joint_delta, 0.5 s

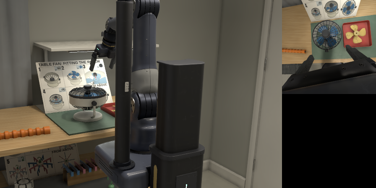R joints 4 10 90 10 57 156, 512 -2 1135, 41 11 -91, 27 -96 0, 110. Torso joints 508. Base. Camera -1064 634 1416, 85 -46 -24, -47 -88 3

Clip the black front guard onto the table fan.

done
